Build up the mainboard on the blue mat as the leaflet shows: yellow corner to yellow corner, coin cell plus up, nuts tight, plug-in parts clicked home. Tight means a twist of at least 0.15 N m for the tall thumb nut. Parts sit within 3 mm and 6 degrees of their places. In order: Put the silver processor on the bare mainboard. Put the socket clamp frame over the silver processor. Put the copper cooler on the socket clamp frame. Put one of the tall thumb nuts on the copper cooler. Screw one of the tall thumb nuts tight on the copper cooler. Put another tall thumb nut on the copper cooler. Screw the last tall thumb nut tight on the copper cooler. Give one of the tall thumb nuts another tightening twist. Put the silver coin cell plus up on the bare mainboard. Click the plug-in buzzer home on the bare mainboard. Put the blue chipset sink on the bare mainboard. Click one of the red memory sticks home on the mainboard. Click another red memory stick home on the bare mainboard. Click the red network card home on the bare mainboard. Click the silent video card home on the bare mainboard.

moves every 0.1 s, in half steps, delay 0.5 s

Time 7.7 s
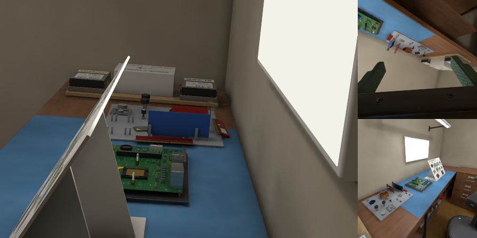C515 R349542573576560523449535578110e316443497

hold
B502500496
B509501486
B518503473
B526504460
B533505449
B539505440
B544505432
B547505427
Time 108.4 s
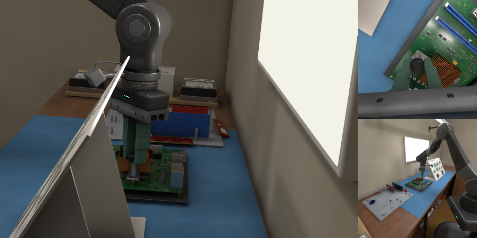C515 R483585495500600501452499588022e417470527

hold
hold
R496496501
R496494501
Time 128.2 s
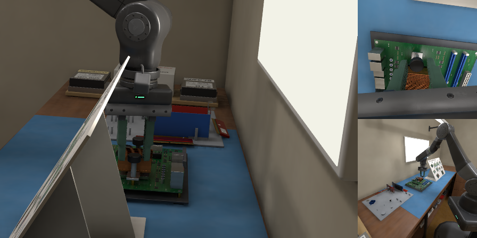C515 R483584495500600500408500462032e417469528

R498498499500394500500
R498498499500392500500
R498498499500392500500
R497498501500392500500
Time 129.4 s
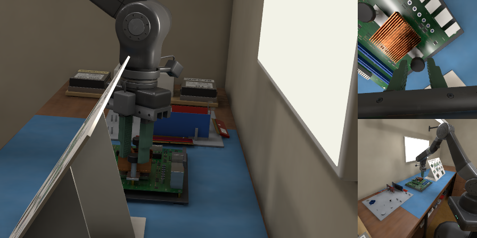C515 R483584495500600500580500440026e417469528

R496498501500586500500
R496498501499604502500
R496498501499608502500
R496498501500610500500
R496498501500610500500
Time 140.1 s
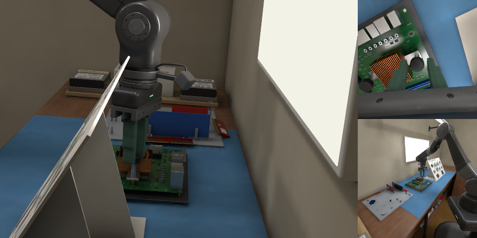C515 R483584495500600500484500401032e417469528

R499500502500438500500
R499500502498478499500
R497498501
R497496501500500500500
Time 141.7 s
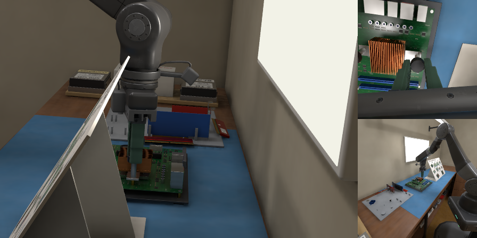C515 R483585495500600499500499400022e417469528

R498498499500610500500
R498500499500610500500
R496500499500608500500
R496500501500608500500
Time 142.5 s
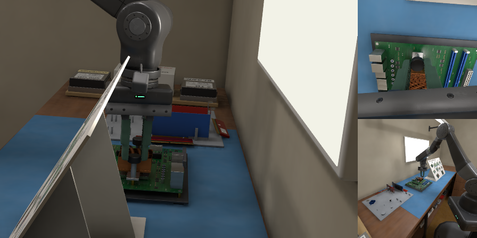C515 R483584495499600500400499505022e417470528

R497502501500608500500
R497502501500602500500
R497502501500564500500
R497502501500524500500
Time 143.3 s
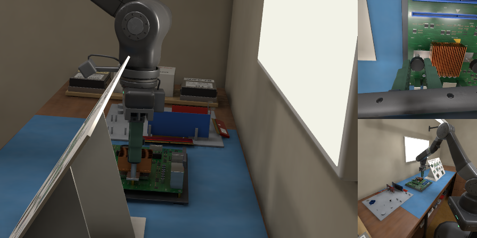C515 R483584495500600501496499600022e416469528

hold
hold
R497498501500500500510
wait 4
R498480499500498500500
R497460501500496500500
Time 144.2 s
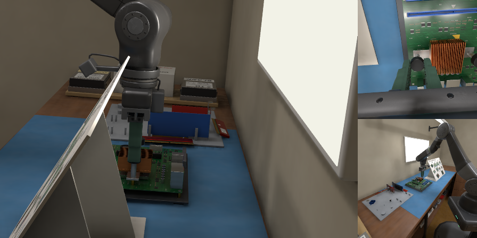C515 R483584495500600501499499600021e416469528

R497458508498478499500
R499472516498454499504
R498484525500434500500
R499488527501418498500
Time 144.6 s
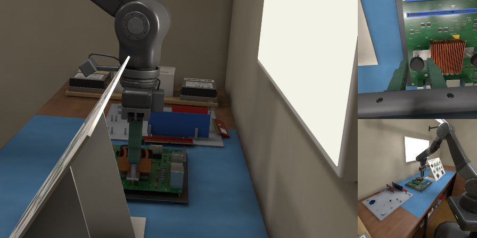C515 R483583495500600501498499600031e416469528

R499492529501412498500
R497492528500410500500
R498492531500410500500
R499492529500410500500
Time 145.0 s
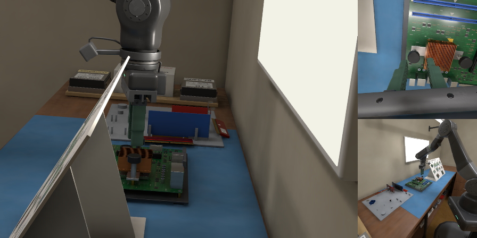C515 R483576498500600500468500595035e412466530

R499496529500410500500
R499500529501410498500
R499504529501410498500
R496506530500410500500
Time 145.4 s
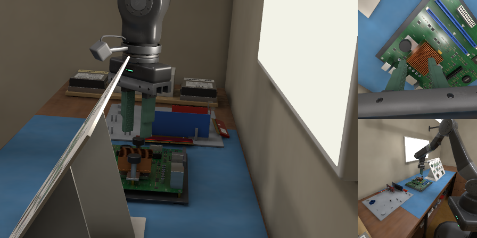C515 R483575504500600501415500553035e411464533

R498510531500410500500
R499510529501410498500
R499510529501412498500
R497508528500414500500
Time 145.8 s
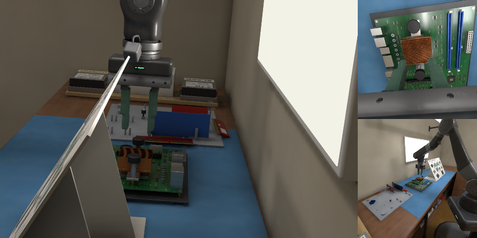C515 R483575510501600501401501488035e410463536

R498506525500426500500
R498504518501442498500
R498502512501466498500
hold
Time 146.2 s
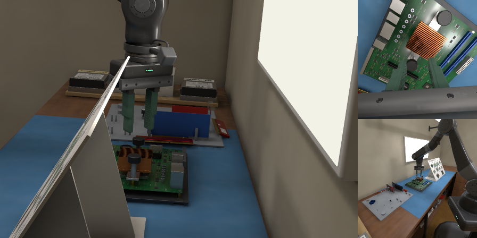C515 R483577517501600501430501428035e411464539

R498498499500498500500
hold
hold
R497498501
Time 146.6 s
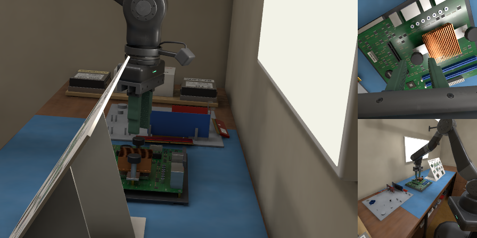C515 R483579521500600502467502406035e411464541

hold
hold
R498500499
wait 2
R497498501
hold
R497504501
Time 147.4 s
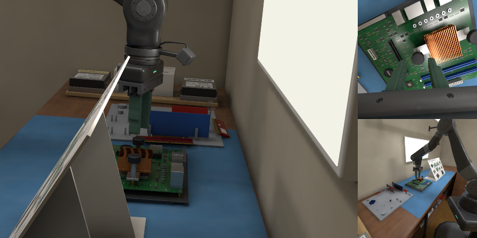C515 R483579521500600502468502405035e412464541

R497516501
R498524499498500499500
R498522499
R497516501
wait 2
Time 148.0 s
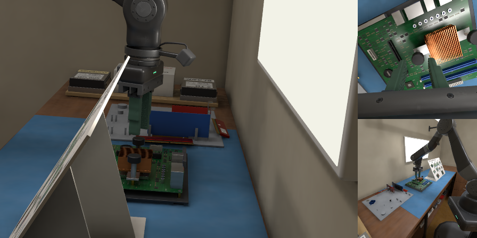C515 R483580521500600502468502405035e413465541

R496498501501500498474
hold
R498498499
hold
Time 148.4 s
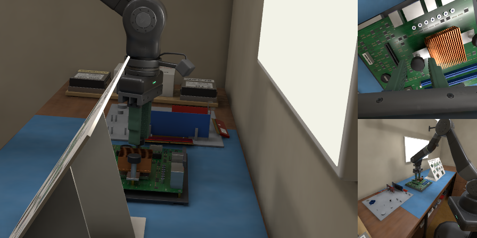C515 R483585521500600501468501405035e414466541

hold
hold
R500496500500548500500
R500496500500598500500
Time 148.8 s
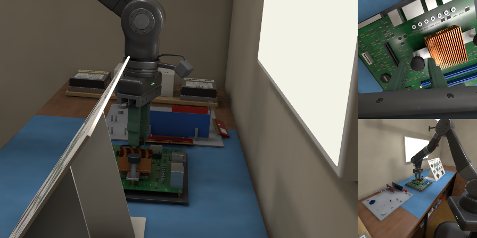C515 R483585521501600501468502405022e414466541

R500496500500616500500
R500496500501618498500
R498498499499618497500
R498498499500616500500
R497498501500616500500
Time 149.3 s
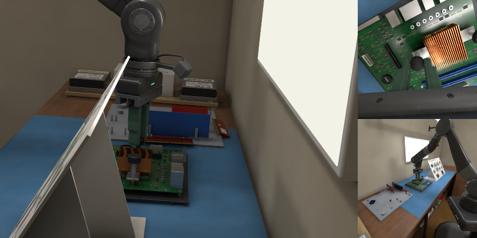C515 R483585521501600501446501416022e414466541

R496500499500618500500
R496500501501618498500
R496500501500618500500
R497502501500616500500
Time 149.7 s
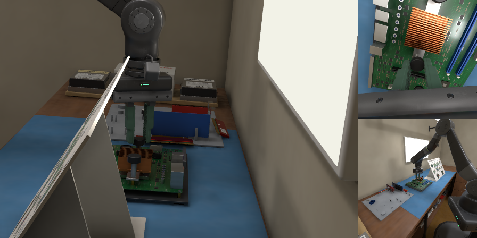C515 R483584521502600500401502487022e414466541

R497502501500608500500
R497502501500568500500
R496502501500526500500
hold
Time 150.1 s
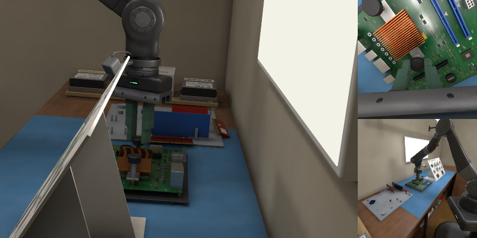C515 R483584521502600499426502568022e414466541

hold
R497498501
hold
hold
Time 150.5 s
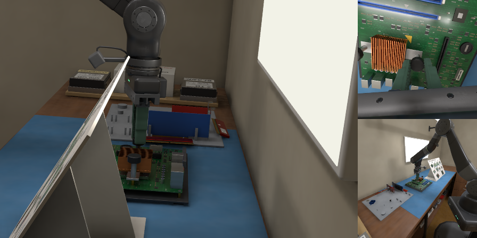C515 R483584521500600498480502598022e414466541

hold
R497498501500500500510
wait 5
R498498499501496498500
R498500499500460500500
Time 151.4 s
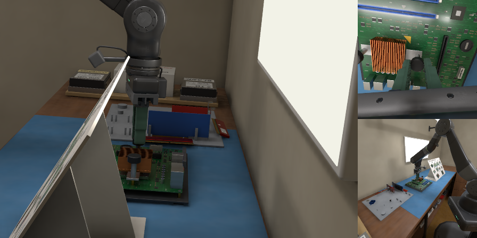C515 R483584521500600498481502598021e414466541

R498502499498416499500
R497502501498392499500
R497498501500384500500
R497498501500384500500
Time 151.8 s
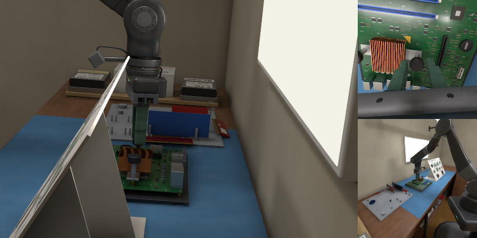C515 R483584521500600499480501598031e414466541

R498498499500384500500
R497498501500384500500
R497498501500388500478
R497498501500424500500
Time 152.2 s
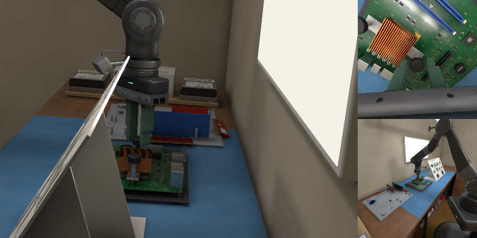C515 R483584521501600499419502559031e414466541

R498498499500470500500
hold
R498498499500502500500
R498498499500540500500
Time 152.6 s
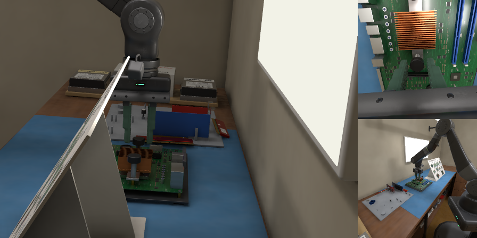C515 R483584521502600500403502477031e414466541

R498498499500586500500
R497498501500610500500
R497500501500616500500
R496500501500618500500
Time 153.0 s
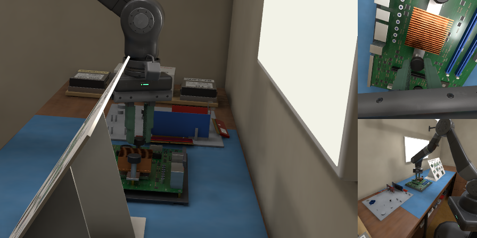C515 R483584521502600500407502464022e414466541

R496500501500618500500
R496502501500616500500
R497502501500614500500
R497502501500578500500
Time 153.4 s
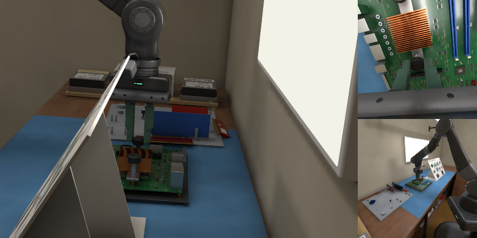C515 R483584521501600499407502536022e414466541

R497502501498532499500
hold
hold
R497498501
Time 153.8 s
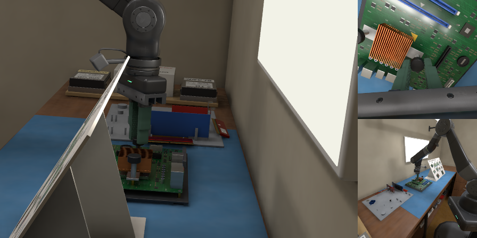C515 R483584521500600499467501594022e414466541

hold
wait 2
R497498501500500500510
hold
hold
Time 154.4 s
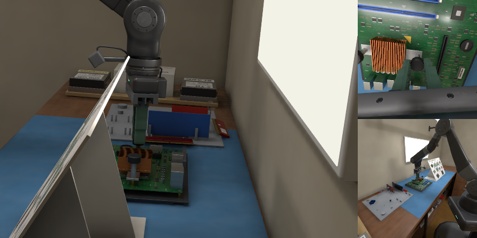C515 R483584521500600498481502598021e414466541

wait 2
R497484501
R497460503501498498500
R497456520503490492500
R497470546503478484497
R496486579503462473500
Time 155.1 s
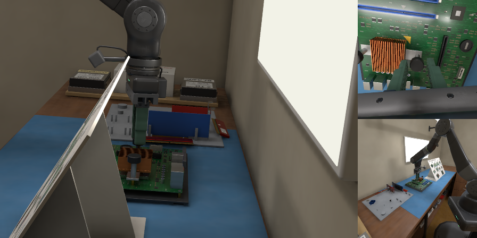C515 R483584521500600498481502598031e414466542

R497494609502448463500
R498496628499440460500
R502496636495436460500
R510498637491434465500
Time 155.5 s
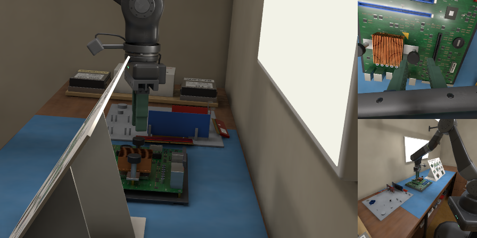C515 R483577526506600500473502596031e408461544

R517498637487434470500
R525498637485434476500
R530498635483434482500
R535498632482434485500
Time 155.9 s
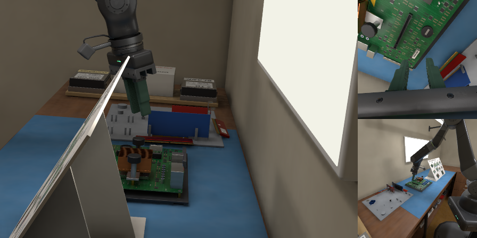C515 R483576552532594507437516576028e398456553

R539498634481434487500
R542500631477434488500
R545502627472436488500
R552504621465438490500
